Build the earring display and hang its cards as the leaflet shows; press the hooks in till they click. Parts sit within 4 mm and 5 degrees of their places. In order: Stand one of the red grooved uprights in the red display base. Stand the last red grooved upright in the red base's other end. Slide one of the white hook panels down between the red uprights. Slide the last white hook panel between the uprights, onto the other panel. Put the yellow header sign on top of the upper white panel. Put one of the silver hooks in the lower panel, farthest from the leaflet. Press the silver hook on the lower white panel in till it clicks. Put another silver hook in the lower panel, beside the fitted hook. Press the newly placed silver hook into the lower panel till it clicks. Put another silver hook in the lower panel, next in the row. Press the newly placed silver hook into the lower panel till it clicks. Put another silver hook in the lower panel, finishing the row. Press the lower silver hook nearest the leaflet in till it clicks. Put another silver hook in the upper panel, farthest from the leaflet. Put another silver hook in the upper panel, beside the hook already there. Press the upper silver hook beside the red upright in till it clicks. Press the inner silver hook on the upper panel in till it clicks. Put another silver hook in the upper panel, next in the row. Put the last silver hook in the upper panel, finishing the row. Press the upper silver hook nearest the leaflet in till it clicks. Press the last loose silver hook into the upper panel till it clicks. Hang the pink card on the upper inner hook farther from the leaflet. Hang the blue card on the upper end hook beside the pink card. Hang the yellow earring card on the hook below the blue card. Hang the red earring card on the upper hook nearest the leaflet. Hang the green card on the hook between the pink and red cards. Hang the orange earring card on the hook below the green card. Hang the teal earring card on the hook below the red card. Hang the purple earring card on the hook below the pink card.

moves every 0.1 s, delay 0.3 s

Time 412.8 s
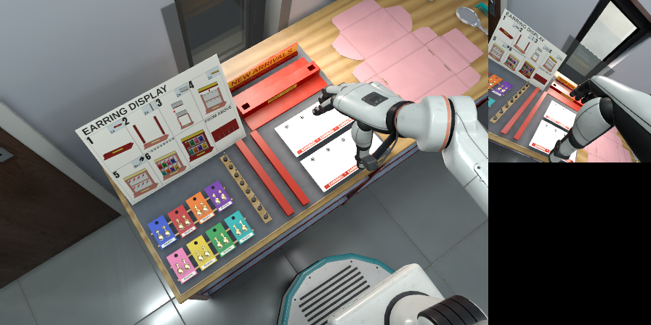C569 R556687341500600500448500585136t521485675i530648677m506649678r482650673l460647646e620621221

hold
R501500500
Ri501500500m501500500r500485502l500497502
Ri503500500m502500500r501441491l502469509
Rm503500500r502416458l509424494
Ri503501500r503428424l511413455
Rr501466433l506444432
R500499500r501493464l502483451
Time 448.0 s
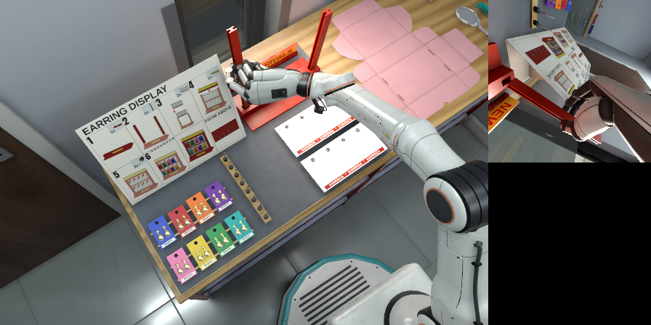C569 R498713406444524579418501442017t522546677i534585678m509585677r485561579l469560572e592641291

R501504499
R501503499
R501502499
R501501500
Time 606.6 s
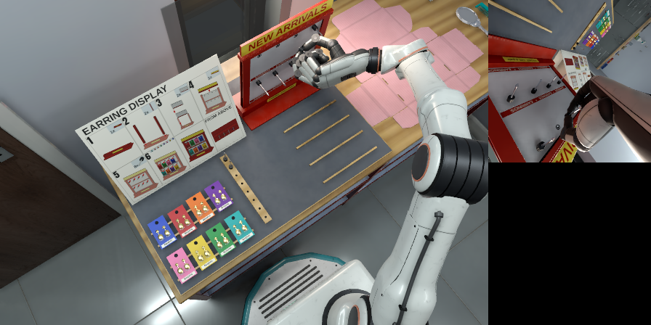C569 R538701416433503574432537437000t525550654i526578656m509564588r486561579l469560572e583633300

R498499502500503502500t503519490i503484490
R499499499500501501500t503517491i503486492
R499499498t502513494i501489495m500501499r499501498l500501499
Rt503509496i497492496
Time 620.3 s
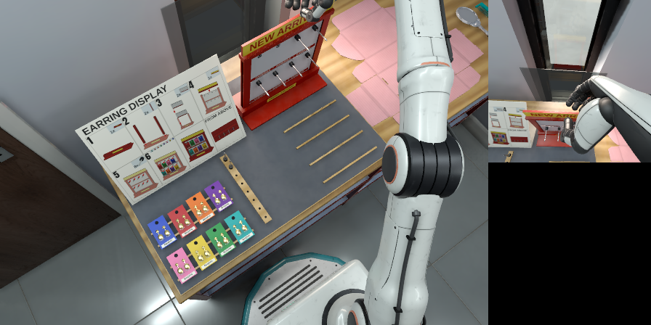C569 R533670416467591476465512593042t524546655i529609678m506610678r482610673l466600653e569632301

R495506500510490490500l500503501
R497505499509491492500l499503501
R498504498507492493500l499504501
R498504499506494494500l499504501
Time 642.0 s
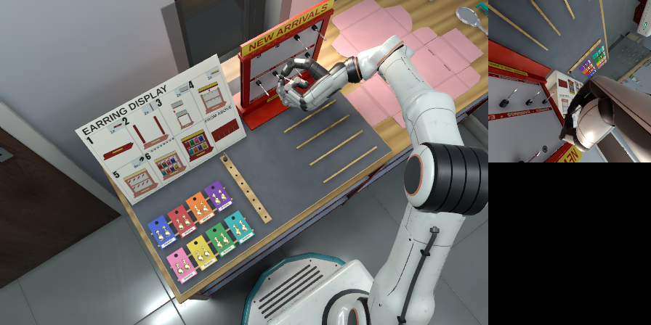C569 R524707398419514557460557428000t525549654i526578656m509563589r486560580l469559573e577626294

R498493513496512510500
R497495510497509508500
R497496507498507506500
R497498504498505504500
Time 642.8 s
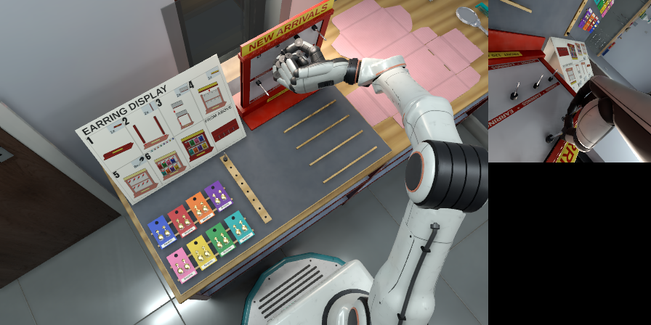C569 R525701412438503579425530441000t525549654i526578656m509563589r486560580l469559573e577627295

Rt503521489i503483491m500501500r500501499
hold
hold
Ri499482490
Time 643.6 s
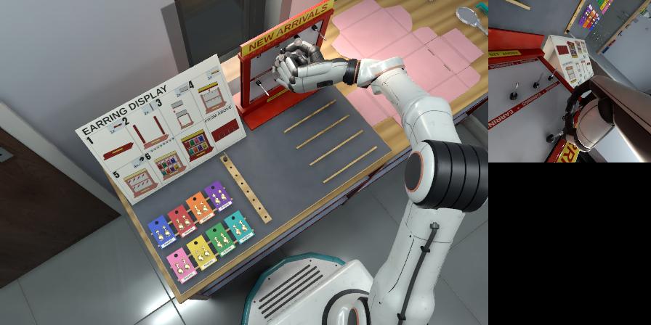C569 R525701412439502579425530441000t523550654i529578657m509564589r486561579l469560573e577627295

R500498498t503510495i500492496m500500499r500501500l501500500
Rm500499501r500500501
Rt502512495i502491496
Rt501512494
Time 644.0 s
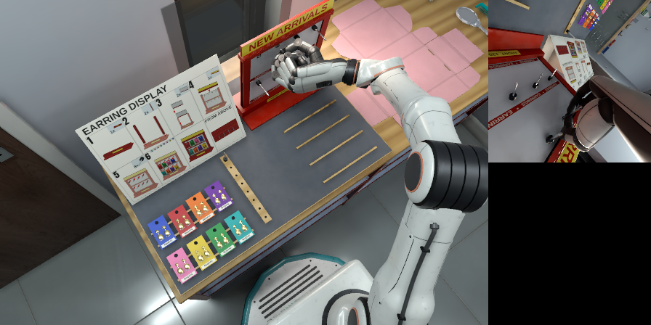C569 R524700411439502579425530441001t526549654i526578657m509565587r485562578l468560571e577627295

Ri501490495
Rt501513494
hold
Ri502489494
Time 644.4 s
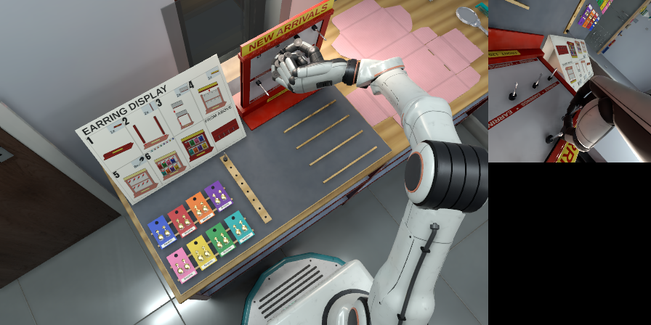C569 R524700411439502579425530441000t526549654i526578657m509564588r486562579l469560572e577627295

Rt502514493
Ri503488494
R498499500500502500500t502515493
R496499502500504500500i502487493
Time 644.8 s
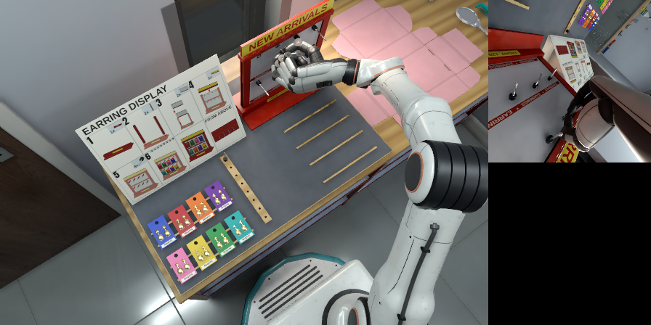C569 R524700411439502579425530441000t526549654i526578657m509564588r486562579l469560572e577627295

R495498504501506500500t502515492
R495498504501506500500t502516492
R495498504501504500500t502517491i503486492
R496499504t502518491i503484492
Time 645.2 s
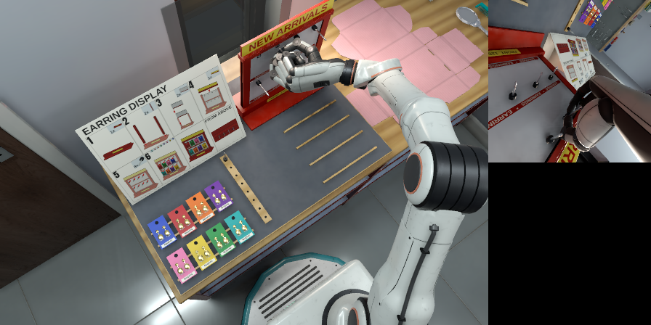C569 R523700413443502582422530445000t526550654i526578657m509564588r486562579l469560572e576626294

R497499504500501500500i503484491
R497499504t502519490
R497499504i503483491
R498499503t502520490
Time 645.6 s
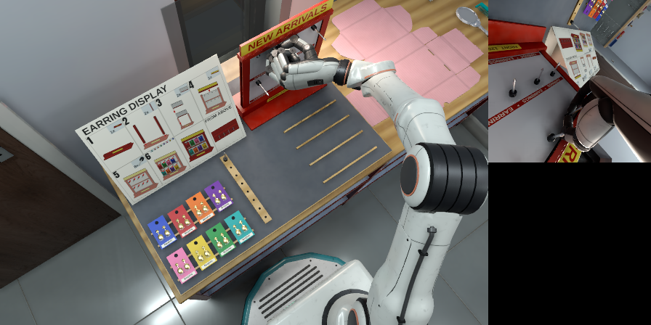C569 R521700416446501584420530448000t526550654i526578657m509564588r486562579l469560572e574625293

R499499503t503520490i502482490
Ri496483489
R498499500
R497498499
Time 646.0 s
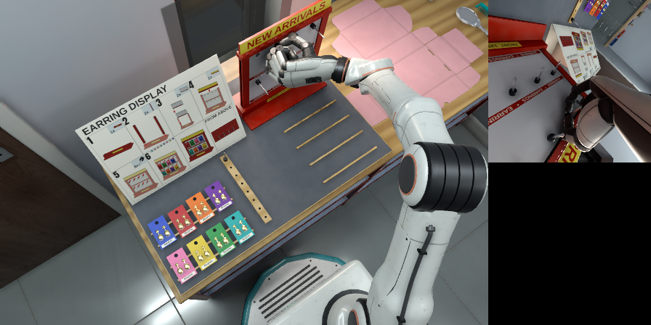C569 R521700417446501584420530448000t523551654i533577656m509564588r486562579l469560572e574626294

hold
R499499500
R499500500t506520490i503483491
R500502499
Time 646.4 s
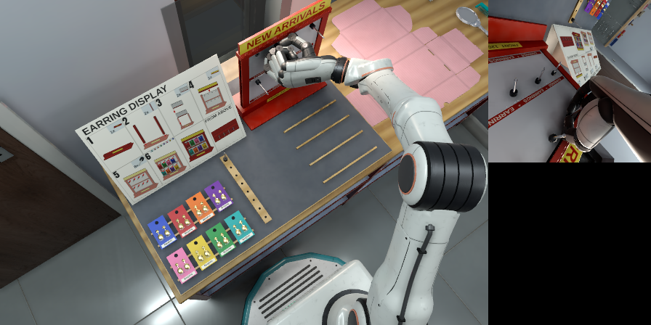C569 R521701417446502584420530448000t524550654i527578656m509564588r486562579l469560572e574626294

R500501498
R501501497
hold
hold
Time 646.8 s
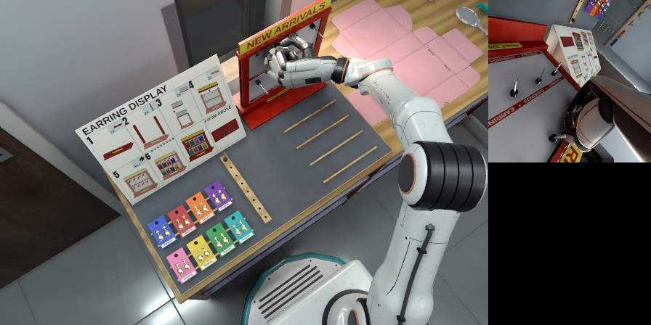C569 R521701417446501584420530449000t524550654i526578656m509564588r486562579l469560572e574626294

R500502498
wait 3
R499499501
R497497503
hold
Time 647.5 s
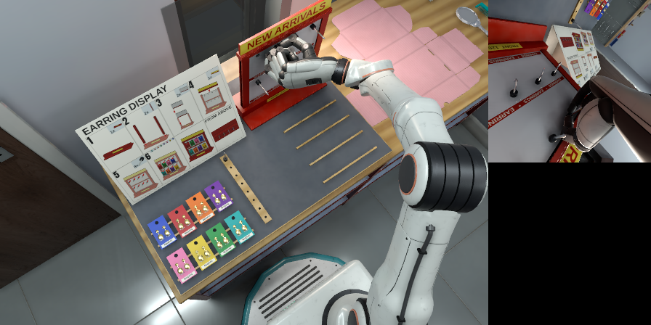C569 R521701416446501584420530449000t525550654i526578657m509564588r486562579l469560572e574626294

R498498501
hold
hold
hold
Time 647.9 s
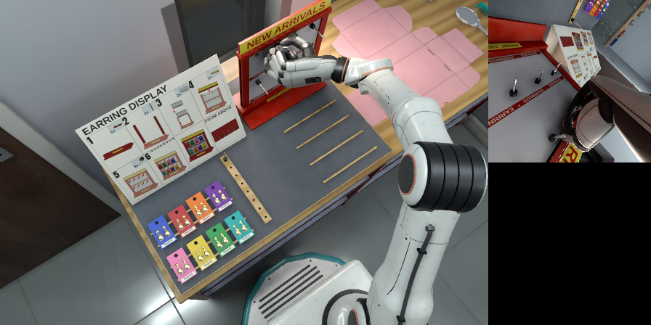C569 R520700417446502584420530448000t526550654i526578656m509564588r486562579l469560572e574626294

R499498501t502511495i502491495
R499498500t499500500i500499500l500500501
Rt500499500i500501500l500500501
R500498499t500498500i500501500l500500499
Rt501499499i500502500l500500499
Rt500498499i499503500
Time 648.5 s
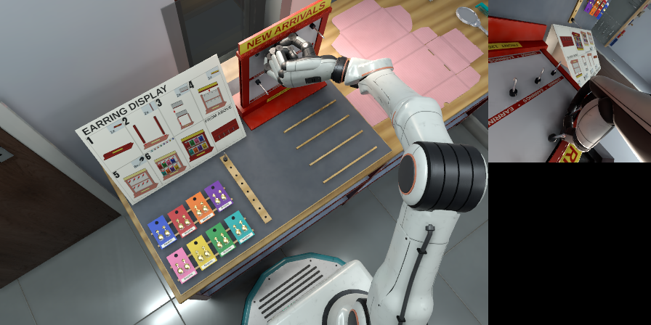C569 R520700417446502584420530448001t526548654i526578656m509564588r486562579l468560572e574626294

R500499499t500496500i499509501m500498506r500497504l500500503
Rt499496501i499510501m500497510r500498504l501498505
Rt499499501i499509501m500497511r500497509l502496509
Rt499502500i499506501m500500509r500499505l503495506
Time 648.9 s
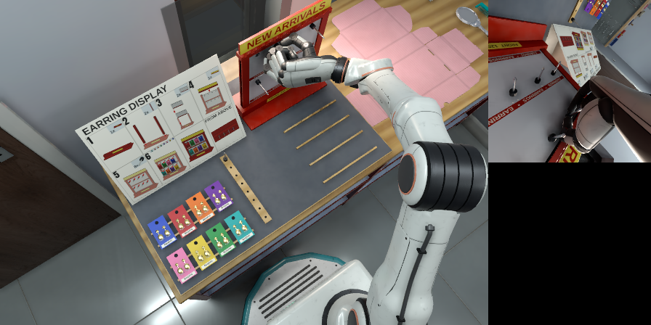C569 R520700417446501584420530449005t526546654i526580656m509564588r486562579l468560571e574626294

Rt499503500i499504501m500501507r501496506l501498506
Rr500498505l501500505
Ri499501501m500501503
hold
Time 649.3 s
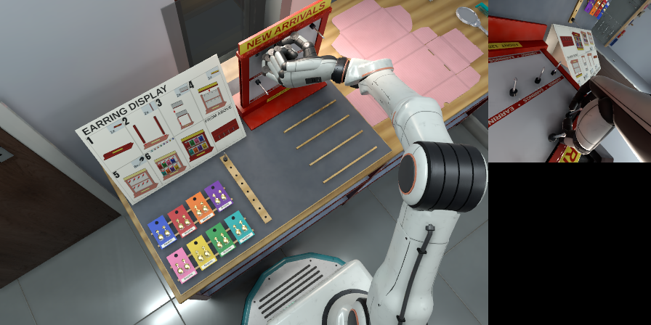C569 R521700417446501584420530449009t525544654i525589656m509561601r486558587l470555580e574626294

Rt500495500i499505501r500501502
R500498498t499491500i498511501r500501502
R502498495i498512501
R506499490
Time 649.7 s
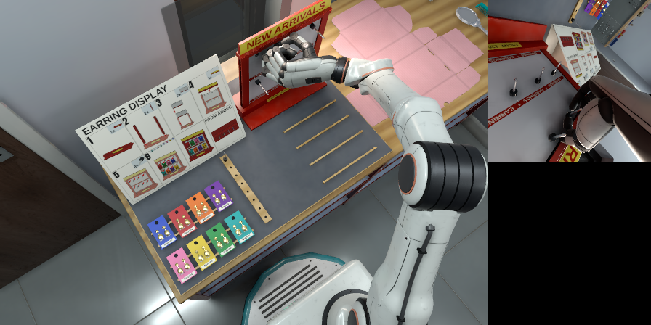C569 R521700417446501584420530448009t524546654i525590656m509562605r486556592l470556584e574626294

R510499485501499499500t500497500i500501500
R513499480502496496500t500499500i500496499
R515498478503492493500i501495499
R514498477504488489500
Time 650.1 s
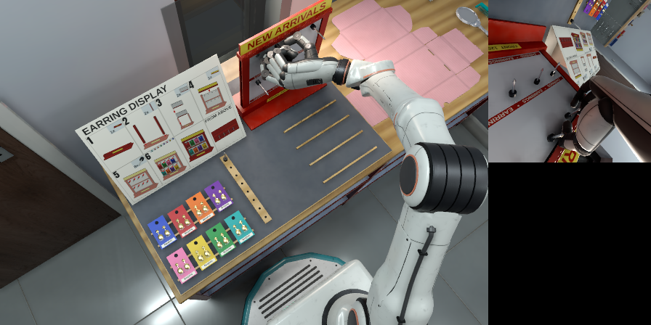C569 R522700414446501584420530448023t523537654i523602657m509562605r486557594l470556584e575624292

R513499476506484486500
R510499476507482484500
R507501476507482483500
R502502476507482483500
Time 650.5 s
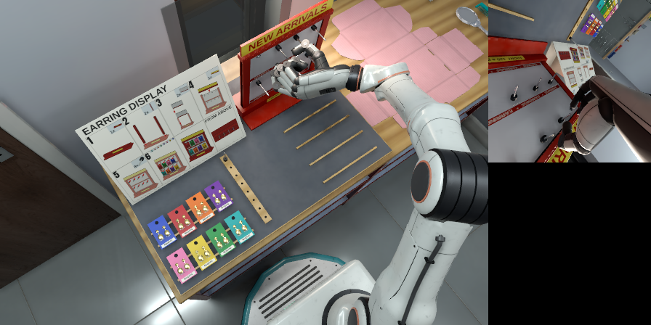C569 R528700404436504576432543440022t524536654i524597656m509562605r486557594l470556584e578622288

R498503476506482483500
R494505477506481483500
R491507478507481483500
R489509479507481482500
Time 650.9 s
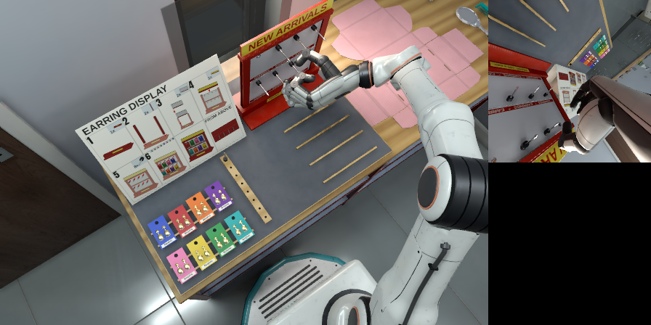C569 R530702393420515558463563432022t524536654i524597656m509562605r486557594l470556584e577619285

R488509481507482482500
R486509482507482483500
R484511483506482483500
R483512484506482483500
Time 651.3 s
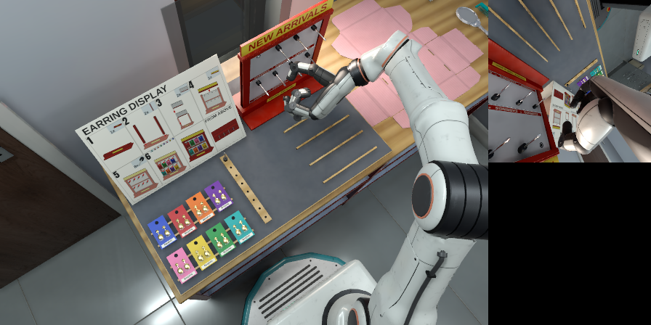C569 R526706382413531537499576435022t524536654i524597656m509562605r486557594l470556584e572617282

R482512486507482483500
R481513486507482483500
R481513487507483482500
R480514488507483483500
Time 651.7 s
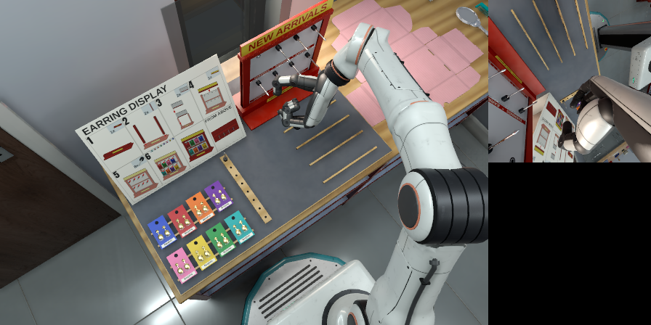C569 R519713375415550518535578448022t524536654i524597656m509562605r486557594l470556584e566616280

R480514488507482483500
R480515488507482483500
R479515488507483483500
R479516489507483483500
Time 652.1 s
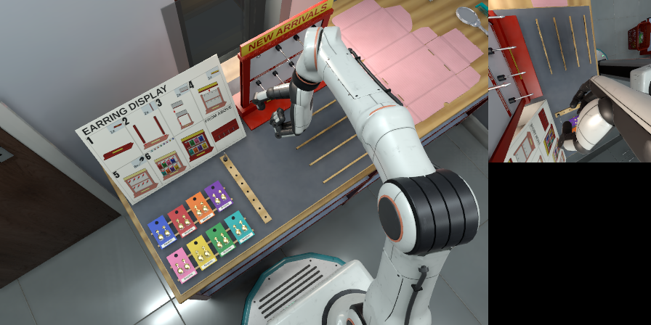C569 R511720369428569503565569470022t524536654i524597656m509562605r486557594l470556584e558616278

R479517490507483483500
R479517490507483484500
R479518490507483483500
R479518490507483483500
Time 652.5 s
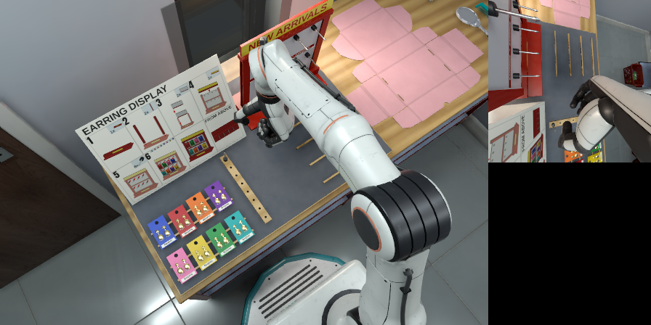C569 R503728364449586495586551497022t524536654i524597656m509562605r486557594l470556584e549617277

R479518490507482484500
R481518491507483485500
R483518492507485486500
R485517493506487487500
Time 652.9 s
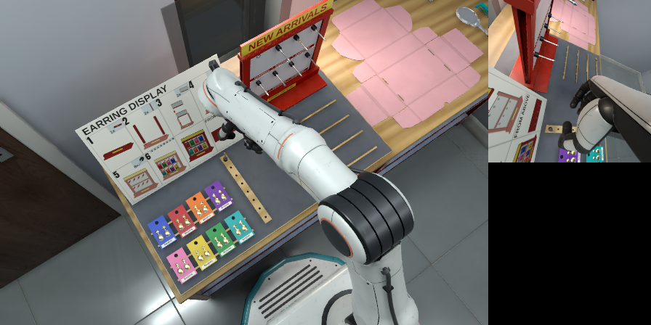C569 R495737360474596494593527526022t524536654i524597656m509562605r486557594l470556584e538621277

R488514494505488489500
R492512496504490492500
R495510497503493494500
R497506498502496496500
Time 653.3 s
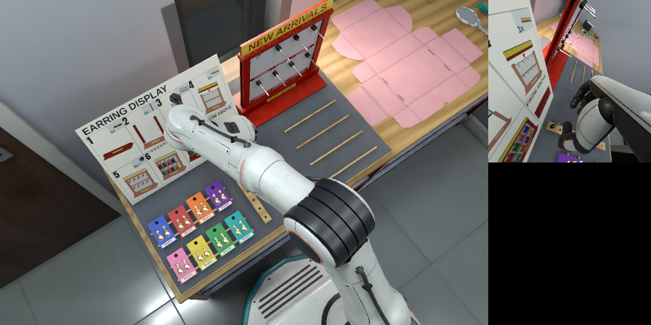C569 R489745357496600499588504548022t524536654i524597656m509562605r486557594l470556584e528626276

R499503498501497498500
R500501499501499499500
hold
R501499500500500500500
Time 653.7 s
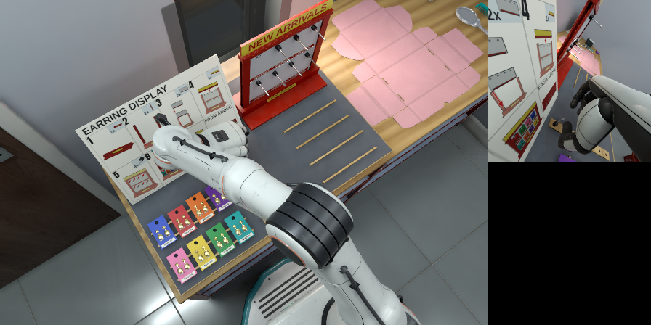C569 R486749356504600503583495556022t524536654i524597656m509562605r486557594l470556584e524628276

hold
hold
hold
hold
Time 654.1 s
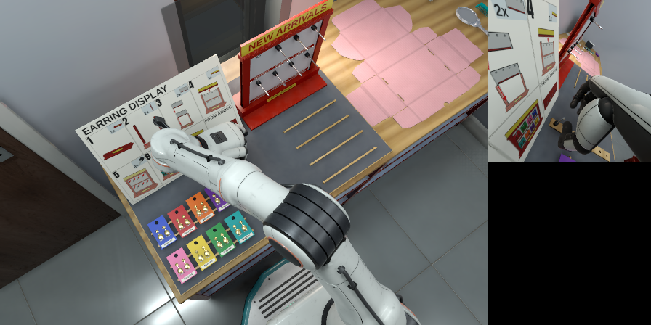C569 R486749356505600504582494557022t524536654i524597656m509562605r486557594l470556584e524628276

hold
R502500501
hold
R502499500
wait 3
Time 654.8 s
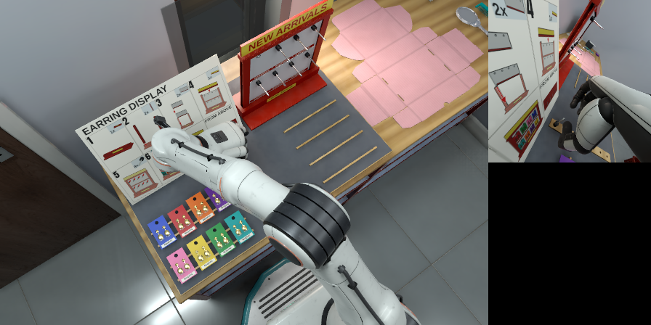C569 R487749356505600504582494557022t524536654i524597656m509562605r486557594l470556584e524628276

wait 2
R501505500t500504500i500495500
R501512500
R501520499t501504500
R501525499i501495500
R501526499t501502500
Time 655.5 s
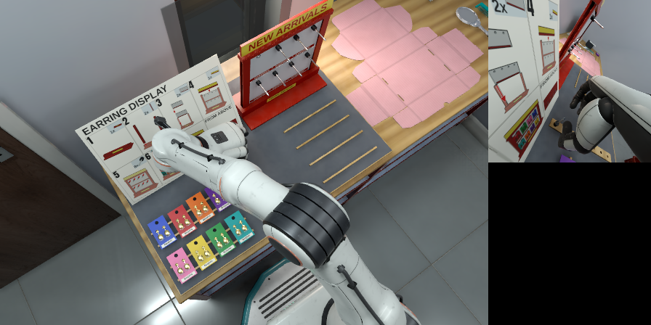C569 R487752356505600504582494557017t524539654i524594656m509562605r486557594l470556584e523630277

R502524500t500502500i500495500
R502519500t500503500i500495500
R501512500t500503500i500495500
R501505499t500504500i501495500
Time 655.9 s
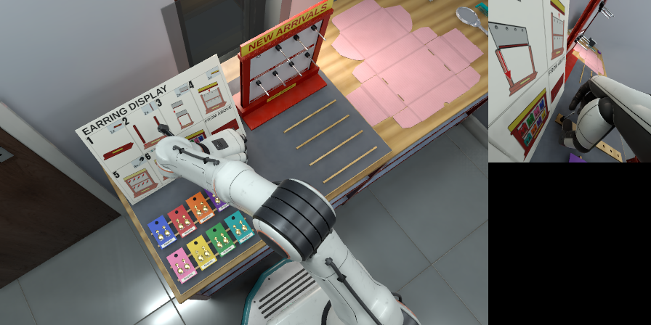C569 R487763356505600503582494557012t525542655i525589656m509562605r486557594l470556584e519635280

R501501499t500504500i501495500
Rt500504500i501495500
Rt500504500i500495500
R501499500t500504500i500495500
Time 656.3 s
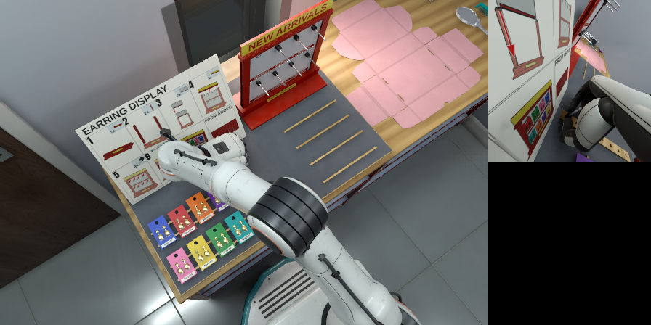C569 R487767356505600504582494557005t524546655i526583657m509562605r486557594l470556584e518636281

Rt500502498i500497498
Rt501510495i502490494m500500497r500500497l500500497
Rt502517491i503484490m500499495r500500496l501500496
Rt503519491i504483490r500500496
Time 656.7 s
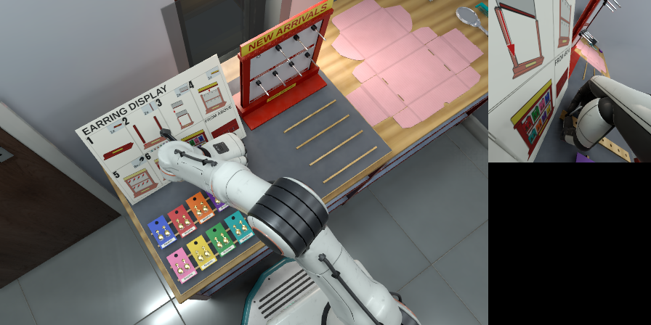C569 R487767356505600504582494557001t524548655i526580657m509562605r486557594l470556584e518636281

Rt503521490i504482490m500500495r500500496l501501496
Rm500500495r500500496
R501497500r500501496l501501497
R502494500500500501500m500500496r500501496l500501497
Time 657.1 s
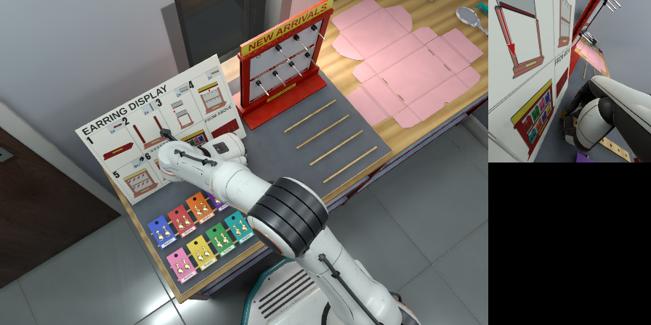C569 R487767356505600504582494557000t524549654i526577655m509562600r486557589l470556580e518636281

R503488500499503503500m500500496r500501496l500501497
R505483501497506506500
R508478502495511510500m500501496r499501496l500501497
R511475503493514513500
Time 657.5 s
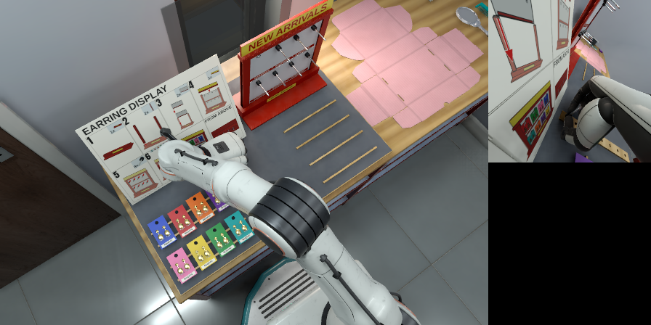C569 R487764356503600503583496555000t524549654i526578656m510562594r486558584l470558576e520635280

R513475505492516515500
R515477506492517516500m500501498r500502499l500501499
R516477506492518516500
R517477507492518517500
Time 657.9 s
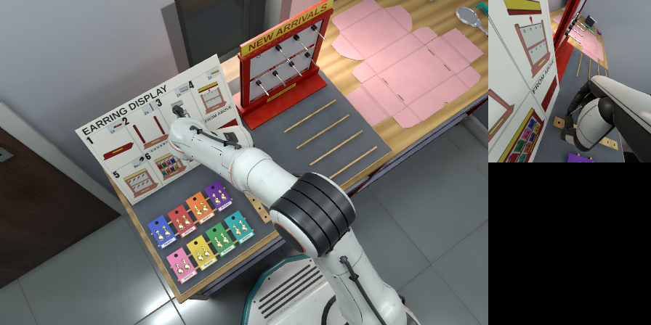C569 R490754357485599495591516537000t524549654i526578656m510563590r486558580l469559573e529628281

R517478508492517517500r499502499
R517479508491517516500
R516479509491518516500
R516480509492518516500
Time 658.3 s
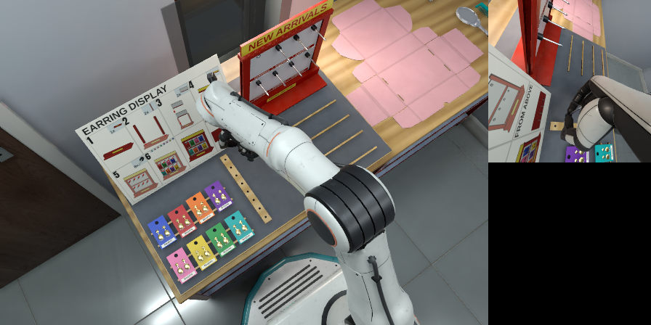C569 R495745360459591492591541509000t524549654i526578656m510564589r486560580l469560573e541623281

R516480509492517517500
R515480510492517517500
R514481510492517516500
R513482511492517516500
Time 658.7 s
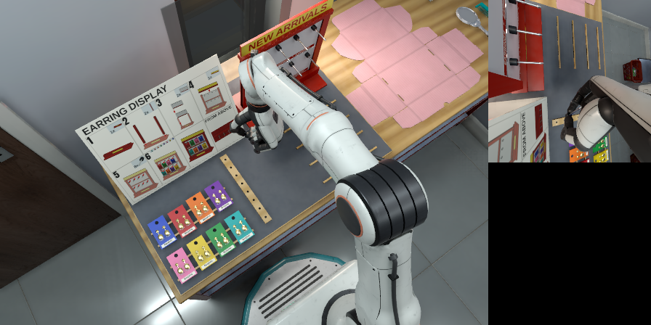C569 R501735365437577495576561480000t524549654i526578656m510564589r485561579l469560572e551620283

R513483511492517517500
R512483511492517517500
R512483512492517516500
R511484512492517516500
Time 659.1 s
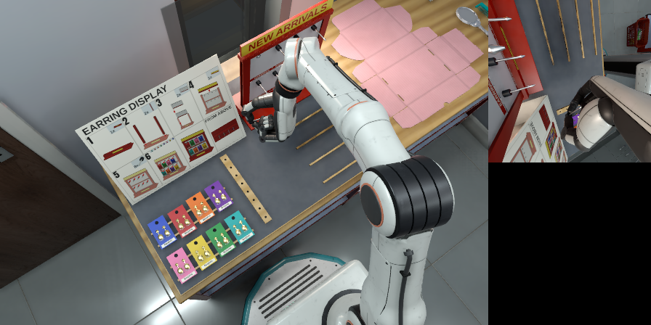C569 R505726370420559506551573454000t524549654i526578656m510564589r485561579l469560572e559620285

R509484512493517516500
R508484513493517516500
R508484514493518517500
R507485514492518517500
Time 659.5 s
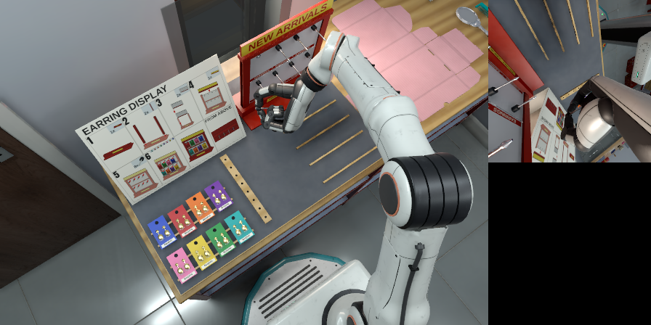C569 R509718377412541523518574436000t524549654i526578656m510564589r485561579l469560572e566621287

R506485515492517517500
R505486516493518517500
R503486516493518516500
R501487516493517516500
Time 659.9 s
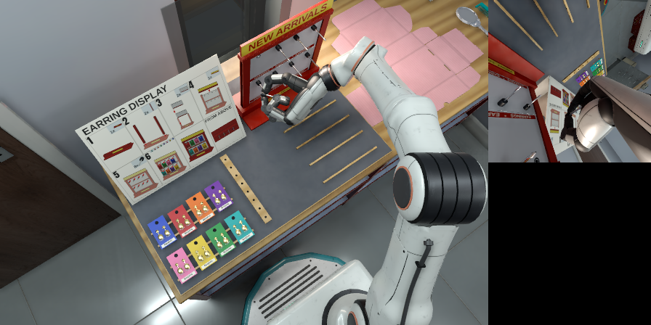C569 R512711385413523543481565427000t524549654i526578656m510564589r485561579l469560572e571622289

R500488516493517515500
R500490516494516515500
R498491513495514513500
R497494511495512511500
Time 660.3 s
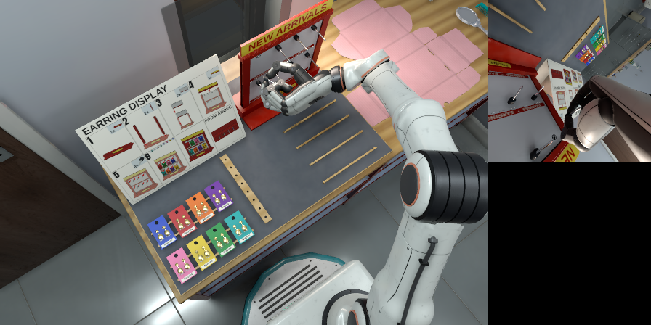C569 R513705395423510563448548430000t524549654i526578656m510564589r485561579l469560572e573622289

R496495509497509508500
R496497506498507506500
R497497504498505505500
R498498502499503503500
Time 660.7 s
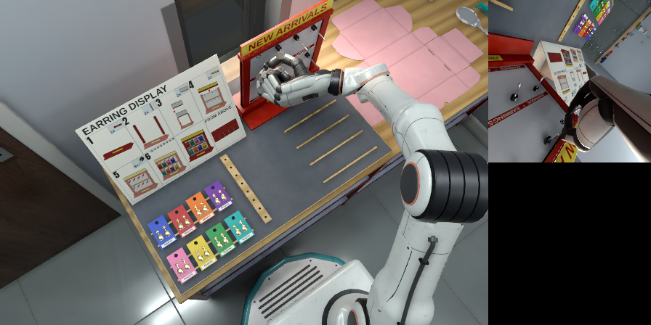C569 R513701401435503576429533438000t524549654i526578656m510564589r485561579l469560572e573622290

hold
hold
hold
hold
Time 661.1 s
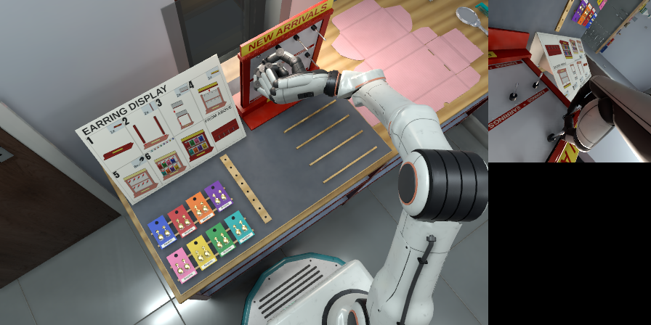C569 R512701403439501579424528441000t524549654i526578656m510564589r485561579l469560572e572622290

hold
R499498498
Rt504521489i504483491
R499499498
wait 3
